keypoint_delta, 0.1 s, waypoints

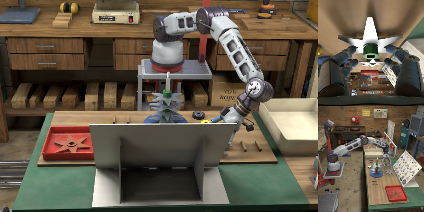R 219 796 1255, -58 81 -4, 7 0 -100, 70, tips 18 -43 146, 18 43 146, -18 43 146, -18 -42 146. Base. Camera 844, 1 47 89, 100 -3 0

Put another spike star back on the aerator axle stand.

R500508500501501496499500505t500500500i500500500m500499500r500499500 B500500500
